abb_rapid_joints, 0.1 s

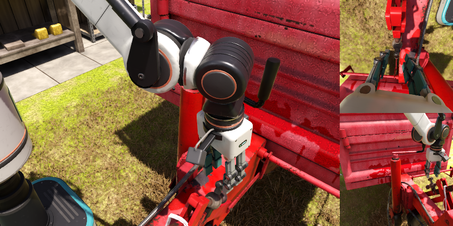R joints 71 55 132 7 84 -60, 300 -706 903, 14 -6 -99, 20 98 -3, 45. Torso joints 167. Camera -28 -840 1329, 59 51 -63, 66 -75 2
MoveAbsJ [71.3,55.2,132.2,6.8,84.1,-60.1], vmax, fine, tool0;
g_MoveTo 44.8;
Set_torso [166.8];

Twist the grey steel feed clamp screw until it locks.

MoveAbsJ [71.3,60.8,127.5,6.8,92.0,-56.1], vmax, fine, tool0;
